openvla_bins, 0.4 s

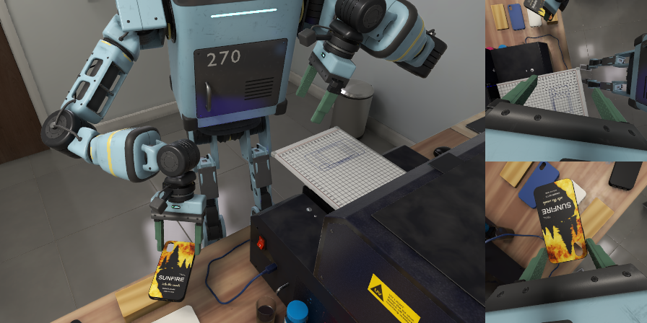R -142 191 848, -4 96 28, -99 -7 9, 74. L 144 -125 814, -36 77 53, -16 -61 78, 105. Camera 814, 0 -78 -62

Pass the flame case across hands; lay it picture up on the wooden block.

125 132 130 128 135 134 158 128 128 128 128 128 128 243
